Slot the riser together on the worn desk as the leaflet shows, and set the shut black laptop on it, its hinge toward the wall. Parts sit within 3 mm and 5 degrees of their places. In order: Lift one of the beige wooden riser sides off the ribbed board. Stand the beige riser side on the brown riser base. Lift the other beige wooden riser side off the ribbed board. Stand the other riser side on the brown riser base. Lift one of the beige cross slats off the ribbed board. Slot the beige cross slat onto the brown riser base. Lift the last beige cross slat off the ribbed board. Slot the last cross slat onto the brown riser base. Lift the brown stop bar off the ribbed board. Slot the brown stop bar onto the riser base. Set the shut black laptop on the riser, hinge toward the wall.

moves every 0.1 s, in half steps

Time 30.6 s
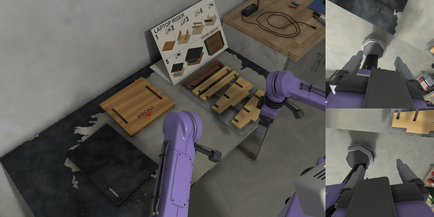C551 R583724405500600500555500584094e657703387 L505696347500600500555500584094e494660266

hold
R500494500 L500494500
R500480500e500482500 L500480500e500482500
R500462500e500464500 L500462500e500464500
R500444500e500446500 L500444500e502448500
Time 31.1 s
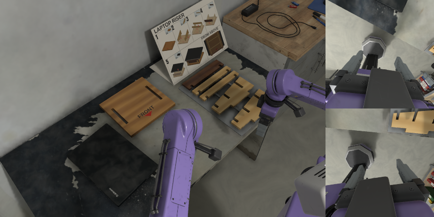C551 R583721406500600500555500584094e657701387 L505694348500600500555500584094e495658266

R500434498e498440502 L500436498e504442500
R500436498e498442502 L500438498e504442500
R500444498e500444500 L500444500e502444500
R500456500e502450498 L500456500e496448498
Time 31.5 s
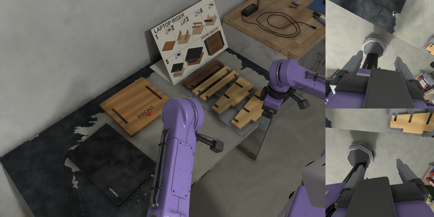C551 R583711405500600500555500584094e657691387 L505684347500600500555500584094e495648266

Re504466498 L500472500e494464499
hold
hold
hold
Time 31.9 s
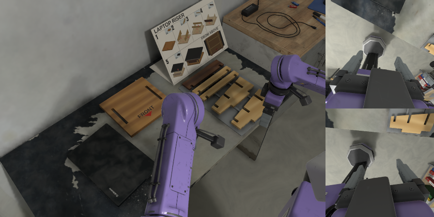C551 R583708405500600500555500584094e657687387 L505680347500600500555500584094e494644266

hold
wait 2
L496502500500500502500
L490506505503502506500
L481512512505504512500
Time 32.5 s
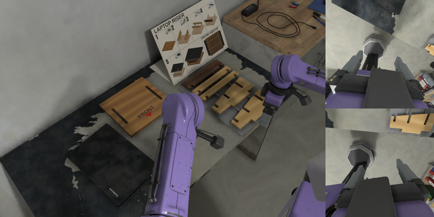C551 R583708405500600500555500584094e657687387 L504681348498600501555500583094e495644266

L468520519508506517500
L456526526510508525500
L445530533515512533500
L435532542518516541500
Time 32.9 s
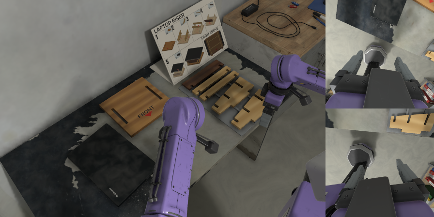C551 R583708405500600500555500584094e657687387 L496685352484598507559504581094e494644266

L428532550520522546500
L425532559523528552500
L428528567525536556500e492506497
L434524574527544558500e492504497
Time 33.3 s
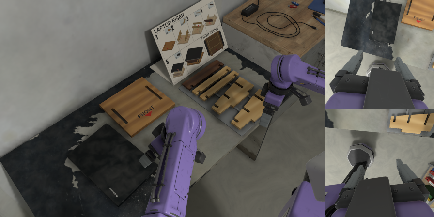C551 R583708405500600500555500584094e657687387 L484690362459588524569513571094e492646267

L449520583527552560500e492506497
L467518587527562560500e488508497
L492516591531568558500e486510495
L514510591536570549500e481512492
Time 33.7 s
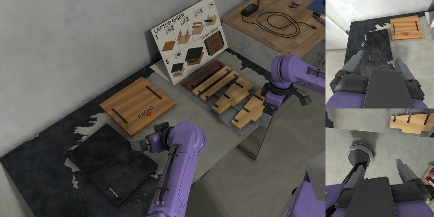C551 R583708405500600500555500584094e657687387 L479693377446566552583529549094e491647266

L532496590545566532500e479514486
L543474581557558509500e472516480
L546454568565550482500e469516473
L543440550565542460500e465516467
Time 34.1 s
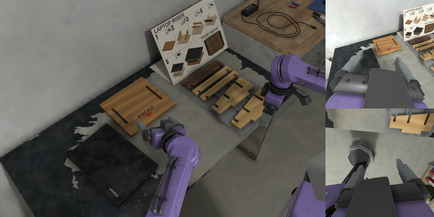C551 R583708405500600500555500584094e657687387 L485689390465542584593520529094e487649264

L539434533560540447500e465518463
L538438517549538438500e464520461
L540446501538542434500e466522461
L541460486524544434500e466524461
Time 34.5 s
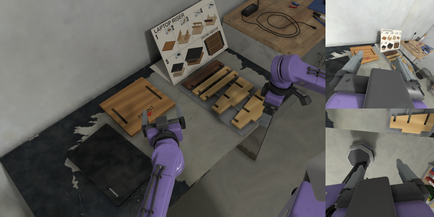C551 R583708405500600500555500584094e657687387 L492679393496524597598482509094e482652258

L542474470512546435500
L540490456499546438500e470524460
L537506445489544441500e473524462
L530524435475542446500e475524462
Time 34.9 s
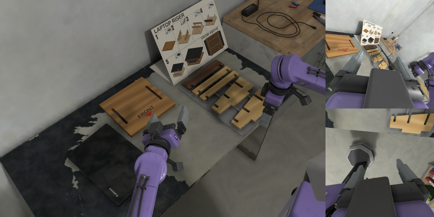C551 R583708405500600500555500584094e657687387 L498678386527520594585450486094e477655252

L524538428464538451500e477524464
L515548422456532456500e479522466
L507558417451528462500e481520466
L498564414445522469500e483520467
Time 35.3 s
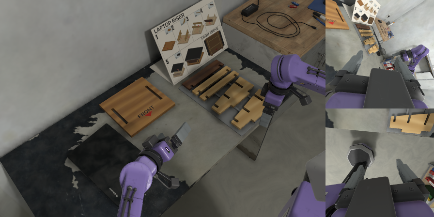C551 R583708405500600500555500584094e657687387 L501686373549531581567427487094e474659246

L490568413441516473500e485520469
L484568413440512479500e488518473
L479568416442506485500e490516475
L475566420445504489500e490514477
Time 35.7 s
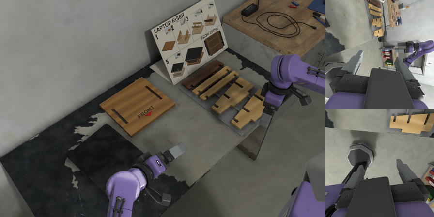C551 R583708405500600500555500584094e657687387 L499697360559548565558419508094e471662241

L471562426447500493500e492514479
L470554432451498494500e492512483
L471548438458496498500e495512484
L473540446464494499500e495510486
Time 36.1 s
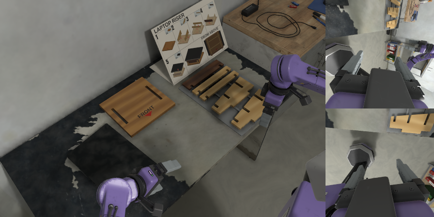C551 R583708405500600500555500584094e657687387 L494706349560562551556422529094e470664238

L476534456470494501500e497508488
L481524468476496500500e497506492
L486516477484498501500
L493508489490498501500
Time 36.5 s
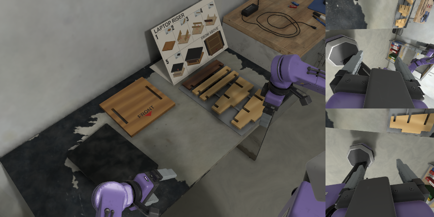C551 R583708405500600500555500584094e657687387 L491710343558568544555427540094e470666236

L497504494
hold
hold
hold
B501500499
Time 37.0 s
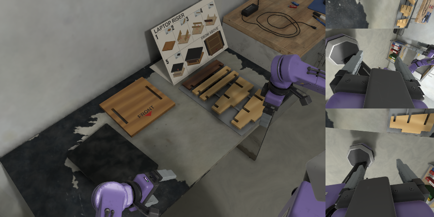C551 R583708405500600500555500584094e657687387 L491710343558569544555427542094e470665236

B506500494
B515500484
B526499472
R496502504 B536499462
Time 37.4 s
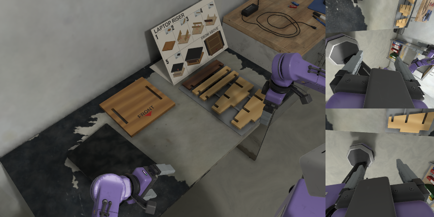C551 R584707408499600500558500581094e657687387 L490710349560569541557427539094e463665244

L497504506 B545498453
B553497445
R502500502 B560497438
L500500504 B565496435
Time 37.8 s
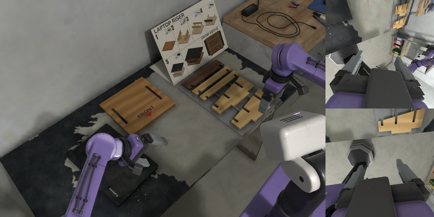C551 R587707420500600500570500571094e656687387 L485710377565569531562427530094e442665277

B568496430
B569495428
L504500502 B569495429
B568495430
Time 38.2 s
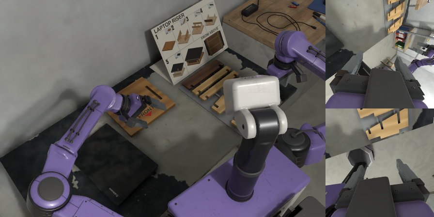C551 R595707434500600500584500555094e655687387 L485710415571569517567427516094e423665325

B565496435
B559496440
B553497446
L502498496 B545498454
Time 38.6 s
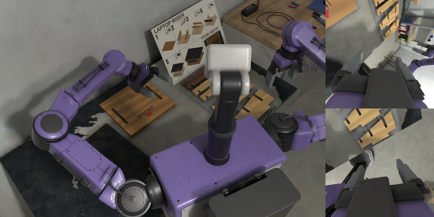C551 R603708446500600500592500539094e654687388 L492710447573569503569427504094e414665370

B536498464
L498498496 B526499473
R500498496 B516499485
R498498498 L497496494
